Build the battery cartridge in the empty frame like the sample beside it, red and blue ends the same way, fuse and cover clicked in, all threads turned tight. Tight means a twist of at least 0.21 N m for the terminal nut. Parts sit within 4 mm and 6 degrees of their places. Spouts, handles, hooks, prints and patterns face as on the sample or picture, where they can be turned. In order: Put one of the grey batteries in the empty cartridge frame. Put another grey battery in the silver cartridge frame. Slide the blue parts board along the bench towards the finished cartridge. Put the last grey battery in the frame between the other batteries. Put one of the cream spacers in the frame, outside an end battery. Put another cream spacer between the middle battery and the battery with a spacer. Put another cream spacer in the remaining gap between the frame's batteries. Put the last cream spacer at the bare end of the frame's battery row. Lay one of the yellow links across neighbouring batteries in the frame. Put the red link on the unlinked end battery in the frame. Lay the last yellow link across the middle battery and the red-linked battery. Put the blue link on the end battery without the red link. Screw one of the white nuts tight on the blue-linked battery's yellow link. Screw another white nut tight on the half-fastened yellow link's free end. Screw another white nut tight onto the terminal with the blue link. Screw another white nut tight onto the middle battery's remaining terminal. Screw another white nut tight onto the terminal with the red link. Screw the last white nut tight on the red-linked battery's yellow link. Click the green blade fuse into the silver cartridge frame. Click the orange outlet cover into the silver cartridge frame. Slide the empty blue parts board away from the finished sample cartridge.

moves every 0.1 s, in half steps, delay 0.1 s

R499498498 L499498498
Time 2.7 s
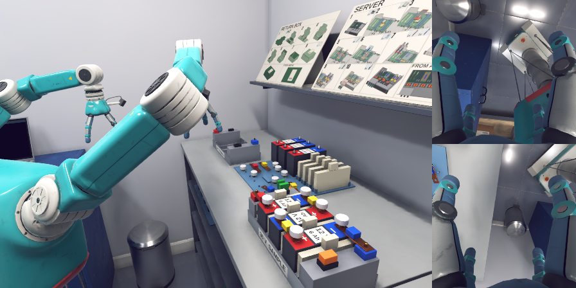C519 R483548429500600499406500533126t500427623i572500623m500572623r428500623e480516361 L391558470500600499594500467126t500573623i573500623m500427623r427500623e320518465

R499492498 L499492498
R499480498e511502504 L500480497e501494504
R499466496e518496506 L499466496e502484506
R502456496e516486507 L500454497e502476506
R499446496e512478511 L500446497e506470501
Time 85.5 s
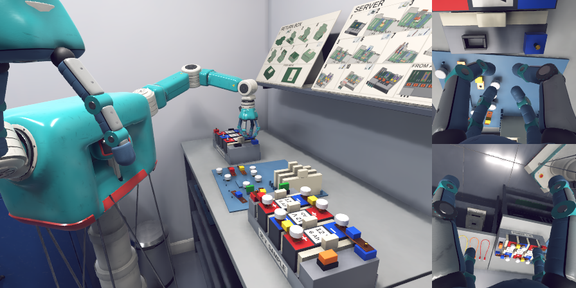C519 R461516301499600500528500596126t500427623i572500623m500572623r428500623e398495292 L534584517499600498551502586032t500523623i523500623m500477623r477500623e473516553

L545500404502502499500
L545498404502504499500
L547498405
L545500407500502500500
L545500407
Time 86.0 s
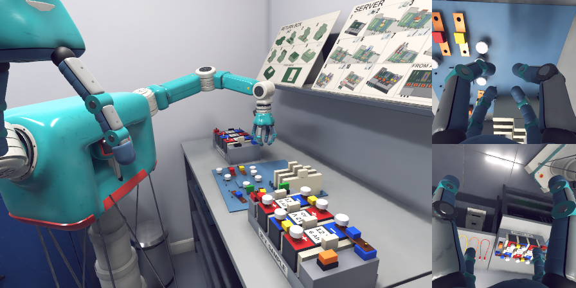C519 R461516301499600500528500596126t500427623i572500623m500572623r428500623e398495292 L546584491499600500553501585032t500523623i523500623m500477623r477500623e491519535

L547498405500504497500
L547498405
L545500409502504499500
L540500416
L531502431
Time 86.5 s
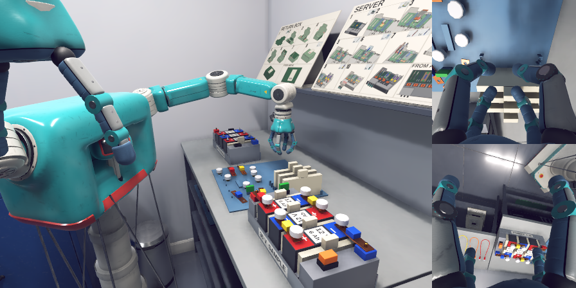C519 R461516301499600500528500596126t500427623i572500623m500572623r428500623e398495292 L559585466499600500556500583032t500523623i523500623m500477623r477500623e502524509

L522508454
L512510477
hold
L499500498500502500500
hold
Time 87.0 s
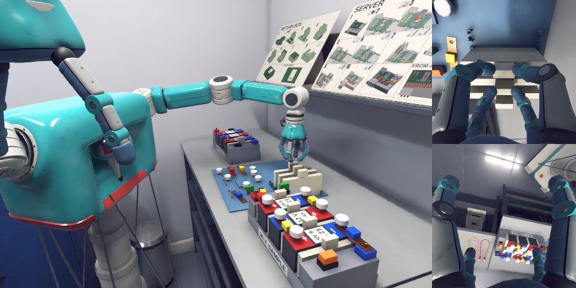C519 R461516301499600500528500596126t500427623i572500623m500572623r428500623e398495292 L564587454500600500556500583032t500523623i523500623m500477623r477500623e505527494

hold
L498508501
L498520501499500498500
L498526501
L498520501
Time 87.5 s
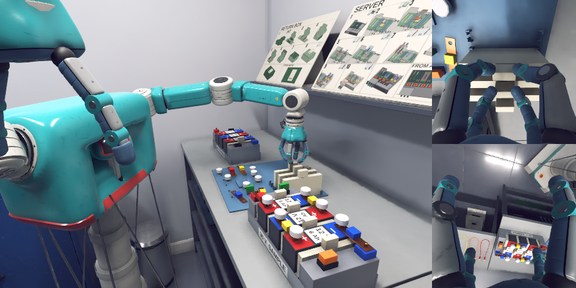C519 R461516301499600500528500596126t500427623i572500623m500572623r428500623e398495292 L564589454500600500557500582032t500523623i523500623m500477623r477500623e505529494

L497510500
hold
L498498501
hold
hold
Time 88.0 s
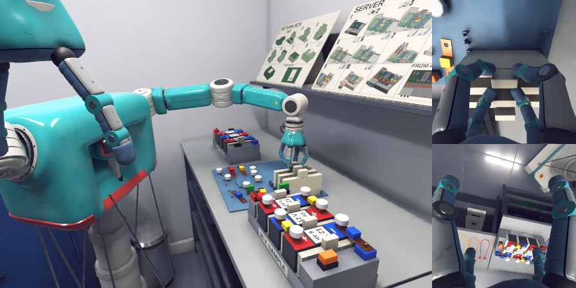C519 R461516301499600500528500596126t500427623i572500623m500572623r428500623e398495292 L564593454500600500557500582032t500523623i523500623m500477623r477500623e505530495

hold
Lt500495500i494500500m500504501r504500501
hold
Lt500495500m500504500r505500500
Lt500495500i494500500m500506500r506500500
Lt500495500i494500500m500506500r506500500
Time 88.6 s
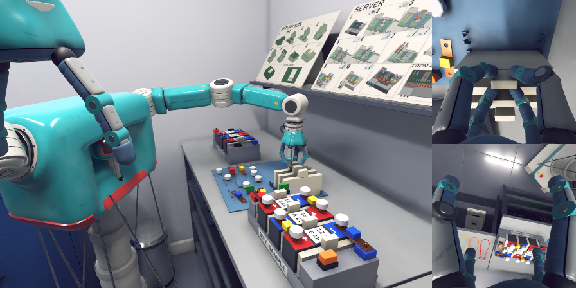C519 R461516301499600500528500596126t500427623i572500623m500572623r428500623e398495292 L564593454500600500557500582025t500519623i519500624m500480624r481500624e505530495

Lt500499500i496500500m500503500r501500500
Lt500492495i487500493m500512493r513500493
Lt500484490i476500484m500523485r524500484
Lt500478486i469500477m500531478r532500477
Li471500479m500529480r530500479
L497488500r529500480
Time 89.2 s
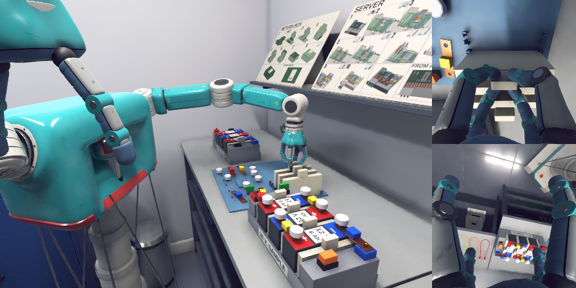C519 R461516301499600500528500596126t500427623i572500623m500572623r428500623e398495292 L564593454500600500557500582017t500515622i515500623m500484622r485500622e505530495

L497472500t500481488
L493456513
L484444534
L471446560
L462454580500498500500e476458594
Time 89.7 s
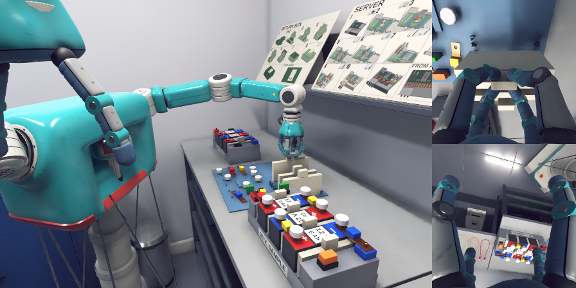C519 R461516301499600500528500596126t500427623i572500623m500572623r428500623e398495292 L562584459500600500557500582017t500515622i515500623m500484622r485500622e504526499

L456464592e469460598
L455466593500496500500e462468596
L455468593
L455466593500498500500
L455468596501498502500
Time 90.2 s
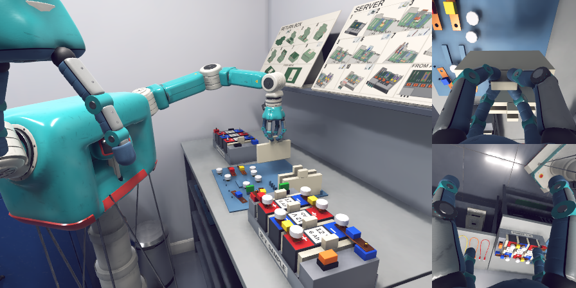C519 R461516301499600500528500596126t500427623i572500623m500572623r428500623e398495292 L551575483501600500555500584017t500515622i515500623m500484622r485500622e495516525

L456466595
L455466593498498501500
L455466593498496501500
L455466593
L456466592500498500500
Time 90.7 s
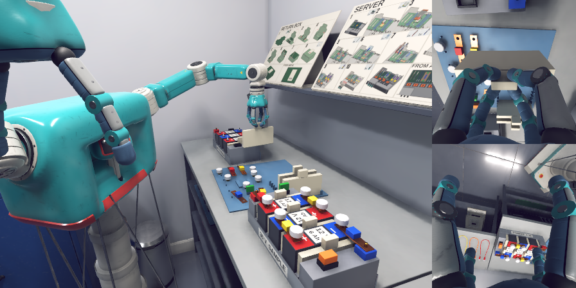C519 R461516301499600500528500596126t500427623i572500623m500572623r428500623e398495292 L540567509500600500553500585017t500515622i515500623m500484622r485500622e480512545

L455470593500498500500
L455478596501496502500
L453486598
L455492596
L456500592502498499500
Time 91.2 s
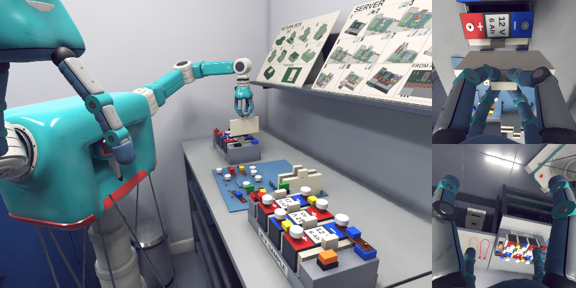C519 R461516301499600500528500596126t500427623i572500623m500572623r428500623e398495292 L528561534500600500551500586017t500515622i515500623m500484622r485500622e463511558

L460510587
L469522566500498500500
L482530535
L493526513
hold
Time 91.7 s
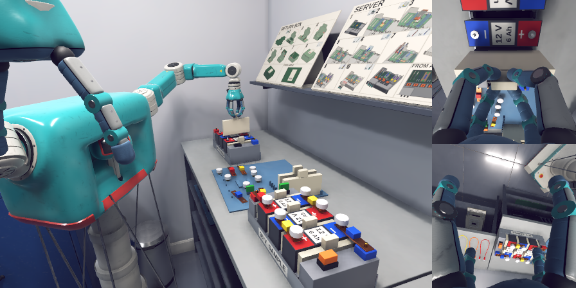C519 R461516302499600500528500596126t500427623i572500623m500572623r428500623e398495292 L521567551500600500549500587017t500515622i515500623m500484622r485500622e450512563

hold
hold
L496498498500500497500
L493502498499502493500
L493506501
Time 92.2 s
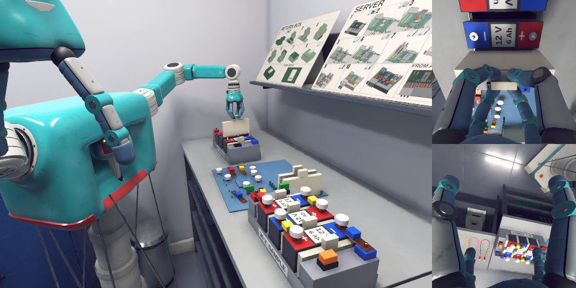C519 R461516301499600500528500596126t500427623i572500623m500572623r428500623e398495292 L520568551501600500550499587017t500515622i515500623m500484622r485500622e449512564

L494512499499500496500
L497514500
L498516501
L498522501
L499530498
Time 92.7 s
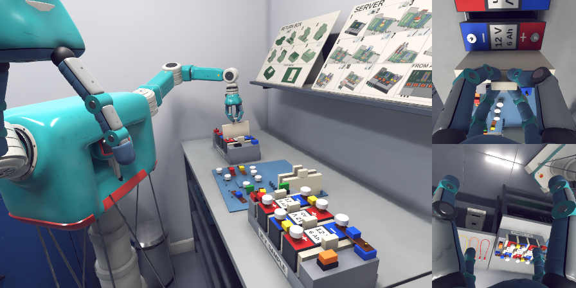C519 R461516301499600500528500596126t500427623i572500623m500572623r428500623e398495292 L520572551504600500550498587017t500515622i515500623m500484622r485500622e447512564

L499534498
L498536501t500482489i471500478m500529479
L498534501
L498528501
L500516500
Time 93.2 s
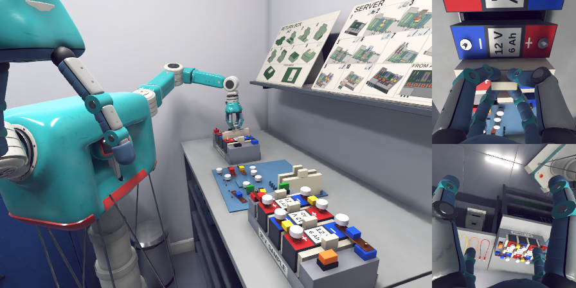C519 R461516301499600500528500596126t500427623i572500623m500572623r428500623e398495292 L520582551504600499550498587017t500515622i515500623m500484622r485500622e448513564

L497508500
L496504498
L493502498
L494500499
L497502500
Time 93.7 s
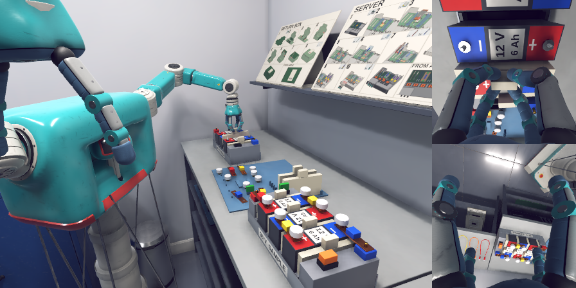C519 R461516301499600500528500596126t500427623i572500623m500572623r428500623e398495292 L519584551504600500550498587017t500515622i515500623m500484622r485500622e448513564

L501508502500500503500
L504514502498500504500
L505518503499500506500
L505520503499500506500
L504518502498500504500
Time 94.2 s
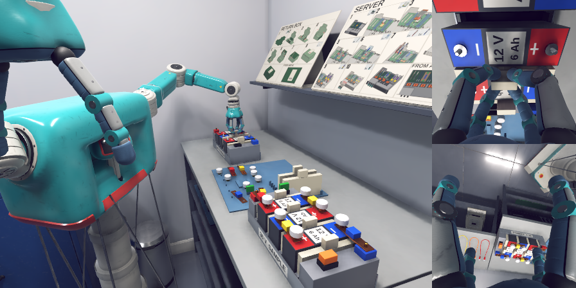C519 R461516301499600500528500596126t500427623i572500623m500572623r428500623e398495292 L520588551501600499550500587017t500515622i515500623m500484622r485500622e451514564

L503512500
L500506500
L499502498
hold
hold
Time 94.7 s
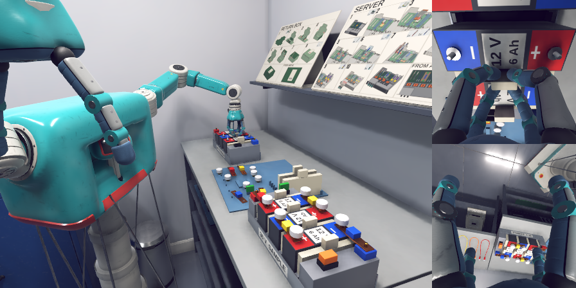C519 R461516301499600500528500596126t500427623i572500623m500572623r428500623e398495292 L520591551500600498550502587017t500515622i515500623m500484622r485500622e453515563

L498500501
hold
Lt500486493i476500485m500523486r523500487
Lt500495498i491500496m500509496r508500496
L498498501t500501500i501500500m500499500r499500500
Lt500502500i502500500m500498500r498500500
Lt500503500i503500500m500497500r497500500
Lt500504500i504500500m500496500r496500500
Lt500506500i506500500m500495500r495500500
Lt500505500i506500500m500495500r495500500
Li504500500m500497500r497500500
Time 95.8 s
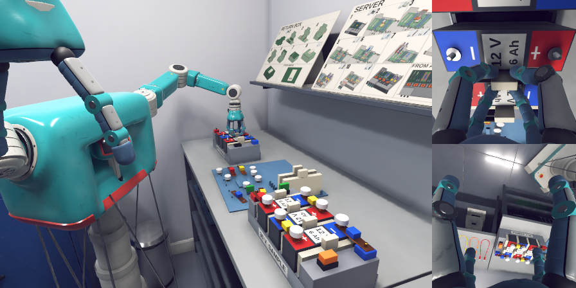C519 R461516301499600500528500596126t500427623i572500623m500572623r428500623e398495292 L520591551500600498550502587028t500520623i520500623m500479623r480500623e453515563

hold
hold
hold
L499494498
L499482498
L501468494
